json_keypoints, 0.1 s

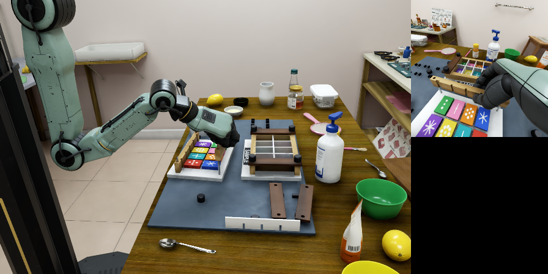R 510 -22 107, 23 43 -87, 89 -45 1, 11, tips 19 41 148, 31 71 150, 8 71 150, -14 51 67. Base. Camera 306 -961 577, 14 89 -43, 98 -19 -7
{"arm": {"points": [482.4, -73.6, 211.5, 496.3, -14.6, 106.8, 523.9, -28.5, 107.2], "thumb": [19.0, 41.1, 148.1], "index": [31.0, 70.8, 149.7], "middle": [7.8, 71.3, 149.6], "ring": [-13.6, 51.1, 67.3]}, "base": [0.0, 0.0, 0.000]}

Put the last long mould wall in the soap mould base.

{"arm": {"points": [482.4, -73.7, 207.4, 501.1, -17.1, 102.8, 519.0, -26.0, 103.1], "thumb": [20.4, 56.1, 143.5], "index": [29.6, 62.7, 147.0], "middle": [7.4, 64.6, 146.2], "ring": [-13.6, 51.2, 67.3]}, "base": [0.1, 0.0, 0.000]}
